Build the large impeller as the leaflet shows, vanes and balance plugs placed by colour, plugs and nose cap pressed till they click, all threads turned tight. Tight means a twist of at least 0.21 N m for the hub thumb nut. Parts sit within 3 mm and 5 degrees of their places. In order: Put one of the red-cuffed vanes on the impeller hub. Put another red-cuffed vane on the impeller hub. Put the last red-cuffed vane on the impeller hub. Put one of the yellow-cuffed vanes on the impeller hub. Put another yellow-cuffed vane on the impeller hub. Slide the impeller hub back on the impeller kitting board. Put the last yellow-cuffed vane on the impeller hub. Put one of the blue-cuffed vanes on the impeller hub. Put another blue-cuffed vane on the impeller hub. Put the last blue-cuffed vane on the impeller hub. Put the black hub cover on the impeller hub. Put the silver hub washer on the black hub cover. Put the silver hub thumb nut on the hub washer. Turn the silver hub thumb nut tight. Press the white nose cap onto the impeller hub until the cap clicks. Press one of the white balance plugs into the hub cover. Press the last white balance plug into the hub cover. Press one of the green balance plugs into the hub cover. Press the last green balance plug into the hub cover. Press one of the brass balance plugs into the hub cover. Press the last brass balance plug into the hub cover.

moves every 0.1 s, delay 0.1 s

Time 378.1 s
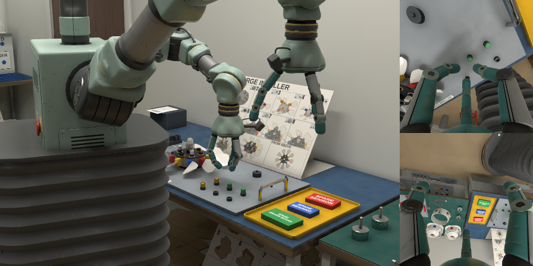C515 R550561492500600500464500593142t500418647i571541647m429541647e503492440 L524626603499600500552501415029t500523647i519489647m481489647e483545656

L500514499
hold
L499502500
hold
hold
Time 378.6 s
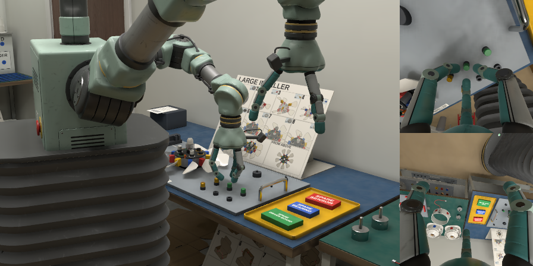C515 R550561492500600500464500593142t500418647i571541647m429541647e503492439 L525632602500600500553500415029t500523647i519489647m481489647e485549655

hold
hold
hold
L498499501
L498499502
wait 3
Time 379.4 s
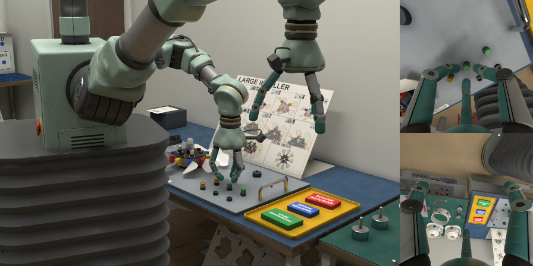C515 R550561492500600500464500593142t500418647i571541647m429541647e503492440 L524633602500600500553500415029t500523647i519489647m481489647e485549655

hold
L499503501t500495500i496502500m504502500
L500508501
L500511501t500495500i496502500m504502500
L499512501t500495500i495503500m504503500
L499509500t500495500m504503500
L498506500t500495500i495503500m504503500
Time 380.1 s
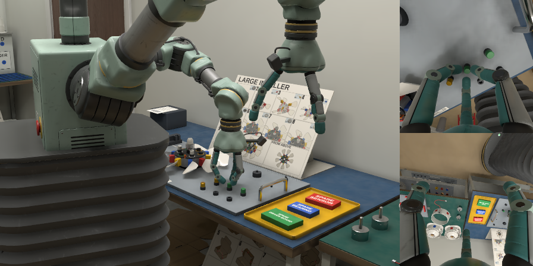C515 R550561492500600500464500593142t500418647i571541647m429541647e503492440 L525636602500600500553500415018t500517647i515491647m485491647e485551655

L499503500t500499500i495503500m505502500
Lt500501500i495503500m501500500
Lt500496498i496502497m504502497
Lt500490496i491505494m510506494
Lt500486493i485508490m516509490
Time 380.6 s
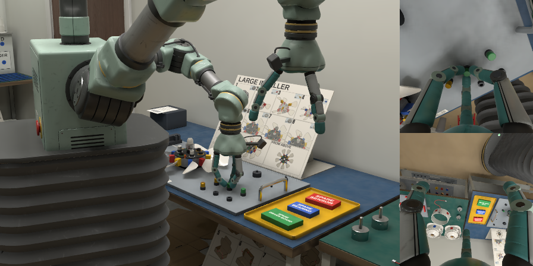C515 R550561492500600500464500593142t500418647i571541647m429541647e503492440 L525637602500600500553500415011t500514647i510494647m488493647e485553655

Lt500488494i487508492m514508492
Li487508492
L498499501m514509492
Lt500488494i486508491
hold
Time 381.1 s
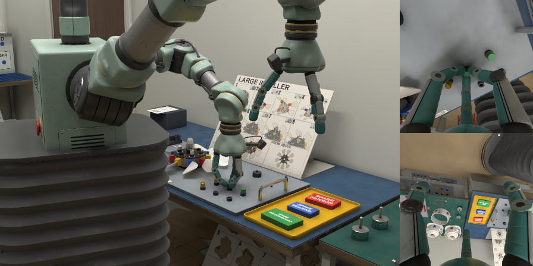C515 R550561492500600500464500593142t500418647i571541647m429541647e504492440 L525637602500600500553500415009t500513646i510494646m489494646e485553655

L498493501i485509491m515509491
L498484501t500487494
L498471501500499500500i485509490
L498460502t500487493m515510490
L497452504500498500500
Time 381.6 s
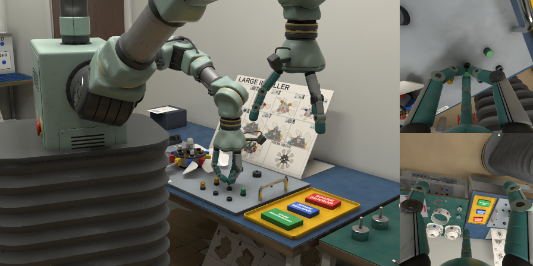C515 R550561492500600500464500593142t500418647i571541647m429541647e503492440 L524633602500600500553500415008t500512646i510494646m489494646e485550655

L495446508500498500500
L491445516500495500500
L486446527500492500500
L479455541500488500500
L471469556500483500500
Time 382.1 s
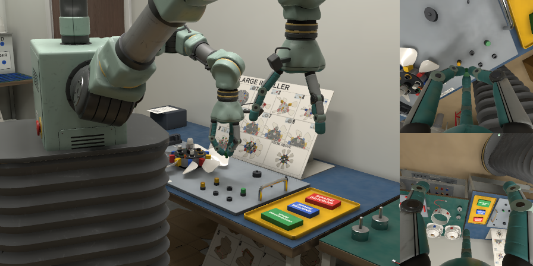C515 R550561492500600500464500593142t500418647i571541647m429541647e503492440 L522613608500600500558500419008t500512646i510494646m489494646e479538659

L465483567500480500500
L462492574500478500500
L461497576500477501500
L460498577500476501500
L460501576500476501500
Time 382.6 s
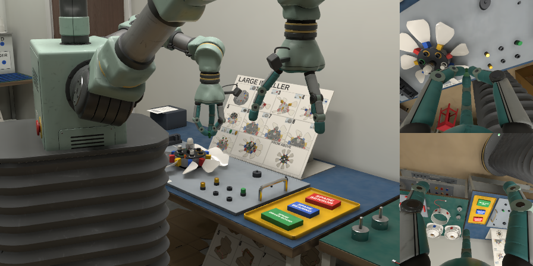C515 R550561492500600500464500593142t500418647i571541647m429541647e504492439 L509607634500600500578499437008t500512646i510494646m489494646e456534674

L461502575501477500500
L465511567501479500500
L470523556501483500500
L478533541500487500500
L487538525e489516503
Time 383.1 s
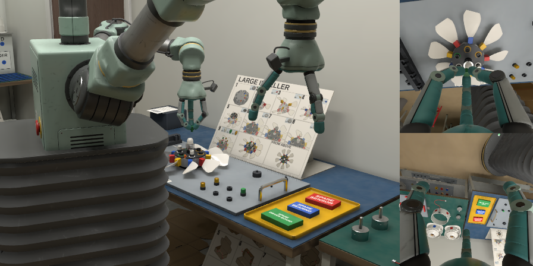C515 R550561493500600500464500593142t500418647i571541647m429541647e504492440 L495611661500600500593500462008t500512646i510494646m489494646e431539682

L493535512
L497527504
L498517501
hold
L499503499
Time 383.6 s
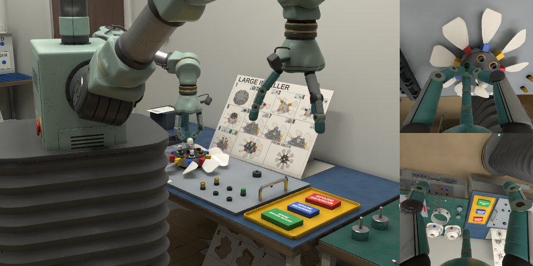C515 R550561493500600500464500593142t500418647i571541647m429541647e504492440 L493623665500600499594500466008t500512646i510494646m489494646e427545683

L499500499
hold
Li486510491
hold
hold
hold
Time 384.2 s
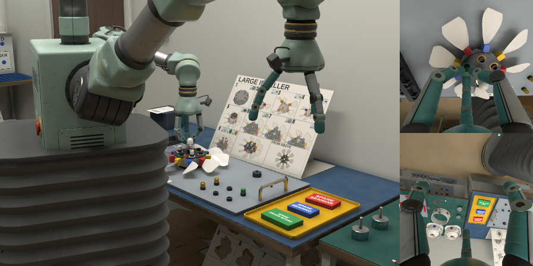C515 R550561493500600500464500593142t500418647i571541647m429541647e504492440 L493624665500600500594500466008t500512646i510495646m489494646e427545683

L500498498
hold
hold
L499499499
hold
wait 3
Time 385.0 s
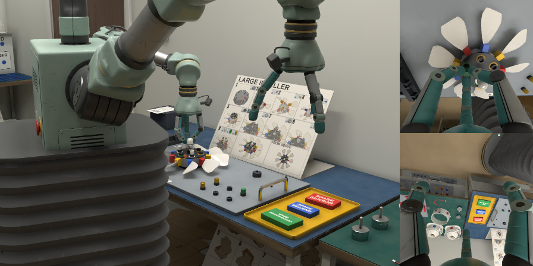C515 R550561493500600500464500593142t500418647i571541647m429541647e504492440 L493624665500600500594500466008t500512646i510495646m489494646e428545683

hold
L499500499
L498502499
L498503499
L499503500
L499504500
L499504500
L499506499
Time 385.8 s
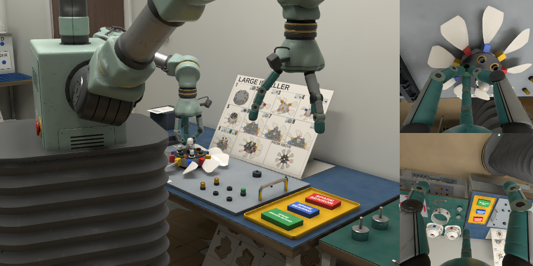C515 R550561493500600500464500593142t500418647i571541647m429541647e504492440 L493625665500600500594500466008t500512646i510495646m489494646e428546683

L499507499
L499508499
L499508499
L499510499
L499512499
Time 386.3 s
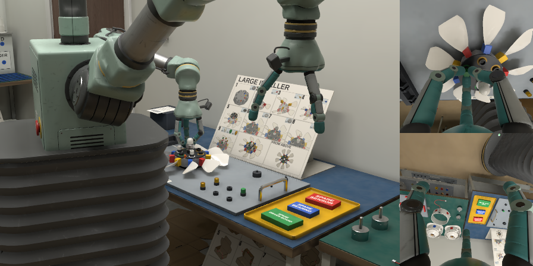C515 R550561492500600500464500593142t500418647i571541647m429541647e504492440 L493627665501600500594499466008t500512646i510495646m489494646e428547683

L499512499
L498510499t500488494i484509490m515509491
L498505499
L497500500
L497496500
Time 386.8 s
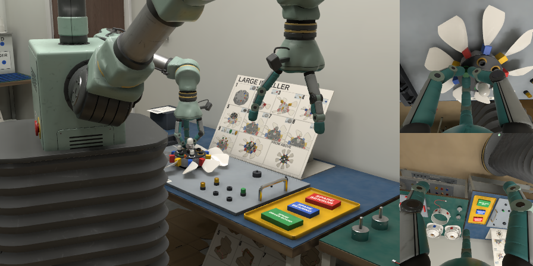C515 R550561492500600500464500593142t500418647i571541647m429541647e504492440 L493627665501600500594499467008t500511645i510494646m489493645e428547683

L497495500
L498495500
hold
hold
hold
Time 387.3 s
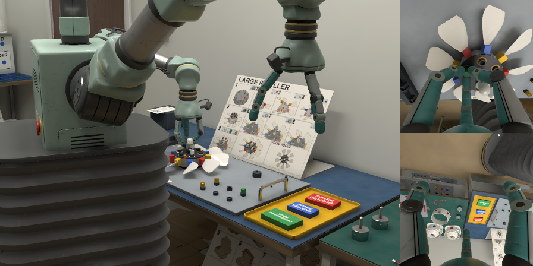C515 R550561493500600500464500593142t500418647i571541647m429541647e504492440 L493627665500600500594500466008t500512646i510494646m489494646e428547683

hold
Li485509491m517509490
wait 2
L499498500t500493497i492505496m509505496
L499499500t500499500i500500499m500501500
Lt500501500i501499500m499499500
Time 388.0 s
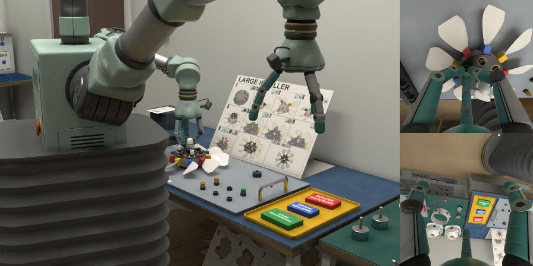C515 R550561493500600500464500593142t500418647i571541647m429541647e504492440 L493626665500600500594500466010t500513647i511494647m488493647e428547683

Lt500502499i502499499m498499499
Lt500503499i503498499m497498499
L499497499t500507500i507496500m494496500
L499488499t500507501
L499476498i505497501
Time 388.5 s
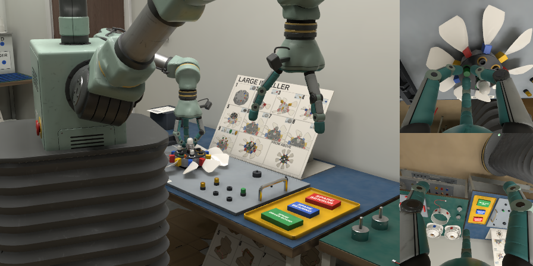C515 R550561493500600500464500593142t500418647i571541647m429541647e504492440 L493626665500600500594500466022t500519646i516491646m483491646e428547683

L501462495500498500500t500502500
L504453490500496500500
L512452476500490500500
L520458462500484500500e530478493
L528470446500478500500
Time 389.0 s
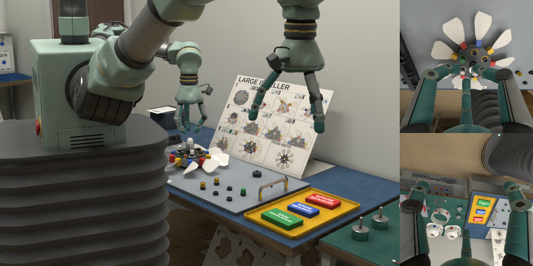C515 R550561493500600500464500593142t500418647i571541647m429541647e504492440 L495612661501600500596499472028t500522647i519489646m481489646e428542683

L534483435500473500500
L537492429500471500500
L538497426500469501500
L539499425500469500500
L539499425500469500500
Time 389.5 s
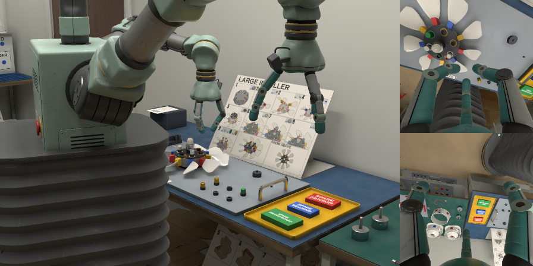C515 R550561492500600500464500593142t500418647i571541647m429541647e504492440 L509606636500600500600500508028t500522647i519489646m481489646e449537677

L539499425499469500500
L539499426499469500500
L538503427499469500500
L536508430500470499500
L530521440500475499500
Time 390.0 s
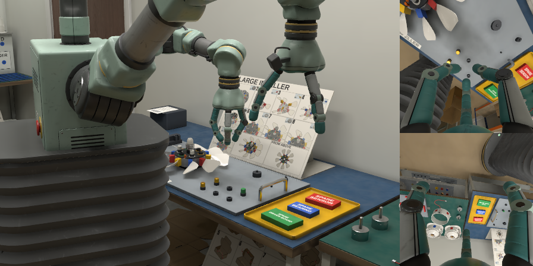C515 R550561492500600500464500593142t500418647i571541647m429541647e504492440 L525607608499600500588500547028t500522647i519489646m481489646e476539662

L523534453500480499500
L515544469499486500500
L509548481499491499500
L504546491
L501542496500498499500
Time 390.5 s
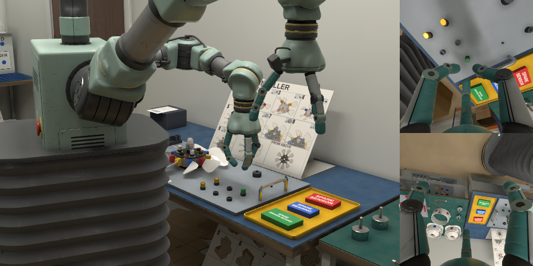C515 R550561492500600500464500593142t500418647i571541647m429541647e503492440 L533621592500600500575500567028t500522647i519489646m481489646e491549648

L500532498
L499522499
L499512500
hold
hold
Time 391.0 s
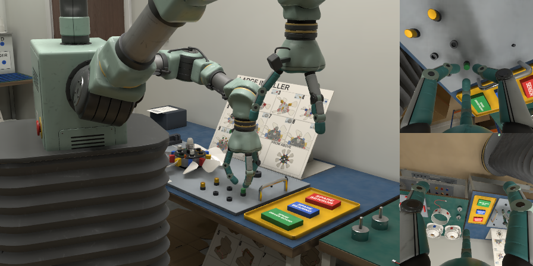C515 R550561492500600500464500593142t500418647i571541647m429541647e503492440 L534632591500600500574500567028t500522647i519489646m481489646e492558646

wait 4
L498499501
hold
hold
L499504501t500495500i496503500m504502500
L499509501
L499512501t500495500i496503500m504503500
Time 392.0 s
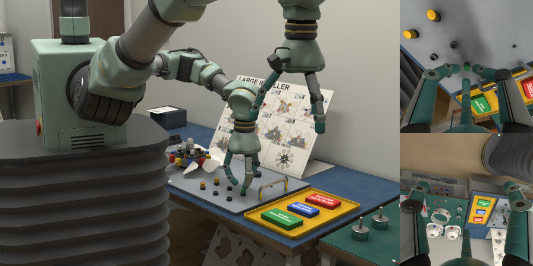C515 R550561492500600500464500593142t500418647i571541647m429541647e503492440 L534633592500600500574500567024t500520647i517490647m482490647e492559646

L499512500t500495500i496502500m504503500
L499509500t500495500i496502500m504503500
L499506500t500495500i495502500m504502500
Lt500497500i495502500m505502500
Lt500501500i498501500m501500500
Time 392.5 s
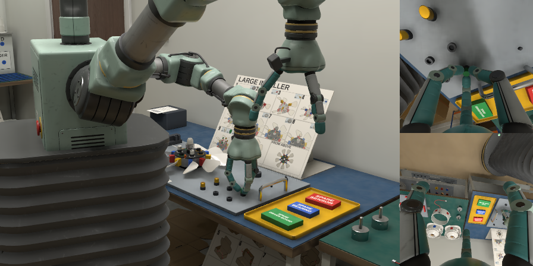C515 R550561492500600500464500593142t500418647i571541647m429541647e503492440 L534637592500600500574500567012t500513647i512493647m488493647e492562646

Lt500495497i494504496m506504496
Lt500489494i488507492m512507492
Lt500485493i484509490m516509490
Lt500486493
hold
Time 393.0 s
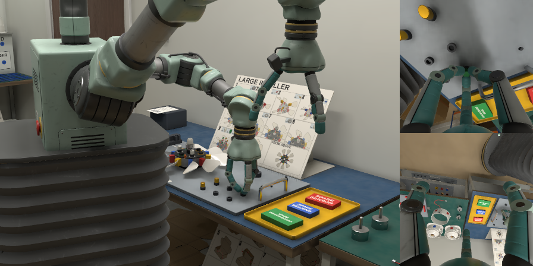C515 R550561492500600500464500593142t500418647i571541647m429541647e503492440 L534638592500600500574500567008t500512646i510494646m489494646e492562646

Lm515510491
L498497500
L498489501
L498477501
L497464503500499500500e499473505
L494455506500497500500e497468507
